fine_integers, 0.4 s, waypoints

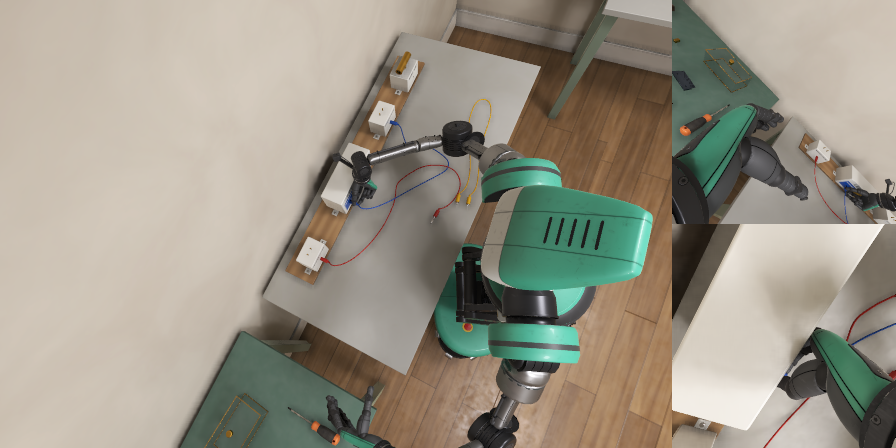R 541 -273 59, 35 65 -67, -34 -58 -74, 7, tips 16 38 124, 24 61 126, 6 59 125, -10 43 56, -22 42 51. L 479 361 360, 21 -91 -36, -92 -31 26, 96, tips 15 12 123, 21 -106 124, 4 -106 125, -13 -107 122, -28 -104 102. Base. Camera 312 214 1402, 21 -28 -94, -98 -6 -20
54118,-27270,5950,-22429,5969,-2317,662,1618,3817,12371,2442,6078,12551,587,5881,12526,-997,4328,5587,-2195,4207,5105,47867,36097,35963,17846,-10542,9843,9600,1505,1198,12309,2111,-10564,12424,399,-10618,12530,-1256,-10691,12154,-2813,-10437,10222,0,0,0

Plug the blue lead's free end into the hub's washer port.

53989,-27014,5926,-22417,5946,-2248,1421,1517,2902,12484,2406,6502,12575,647,6497,12528,-994,3903,6324,-2101,3986,5823,47809,36169,35961,17837,-10541,9853,9600,1503,1195,12310,2112,-10562,12425,399,-10616,12531,-1257,-10692,12153,-2814,-10436,10223,0,0,0
